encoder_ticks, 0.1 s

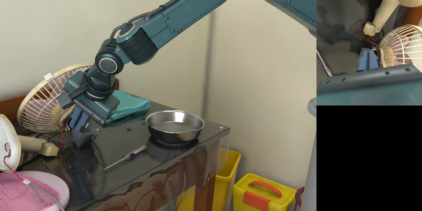R joints -17 58 71 37 29 -73, 646 36 71, 37 -44 -82, 80 -30 52, 5. Camera 536 856 426, -8 -93 -35, -100 7 4
1857,2710,2857,2468,2381,1220,5

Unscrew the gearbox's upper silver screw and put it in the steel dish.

1860,2711,2851,2469,2384,1471,7
